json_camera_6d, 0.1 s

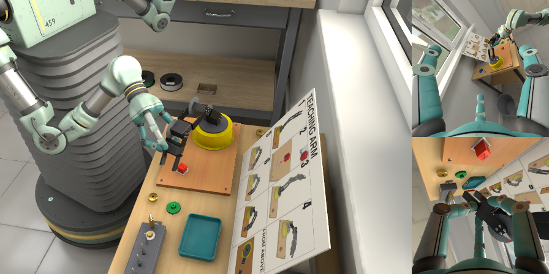R -102 23 854, 50 85 -17, 74 -52 -43, 28, tips 0 -15 141, 24 10 145, -24 10 145. L -82 -509 1077, 17 80 -58, -97 24 4, 142, tips 0 82 147, 71 -41 147, -71 -41 147. Base. Camera 731, 0 -72 -69
{"right": {"position": [-0.102, 0.023, 0.854], "rotation": [0.452, -0.088, 0.887, 0.737, -0.523, -0.428], "gripper": 0.028, "thumb": [0.000, -0.015, 0.141], "index": [0.024, 0.010, 0.145], "middle": [-0.024, 0.010, 0.145]}, "left": {"position": [-0.082, -0.509, 1.077], "rotation": [-0.176, -0.554, -0.814, -0.969, 0.244, 0.044], "gripper": 0.142, "thumb": [0.000, 0.082, 0.147], "index": [0.071, -0.041, 0.147], "middle": [-0.071, -0.041, 0.147]}, "base": [0.000, 0.000, 0.000]}

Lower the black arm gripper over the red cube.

{"right": {"position": [-0.098, 0.035, 0.873], "rotation": [0.502, -0.298, 0.812, 0.648, -0.493, -0.581], "gripper": 0.013, "thumb": [0.000, -0.013, 0.141], "index": [-0.006, 0.004, 0.130], "middle": [0.005, 0.001, 0.129]}, "left": {"position": [-0.081, -0.508, 1.077], "rotation": [-0.176, -0.553, -0.814, -0.969, 0.244, 0.043], "gripper": 0.142, "thumb": [0.000, 0.082, 0.147], "index": [0.071, -0.041, 0.147], "middle": [-0.071, -0.041, 0.147]}, "base": [0.000, 0.000, 0.000]}
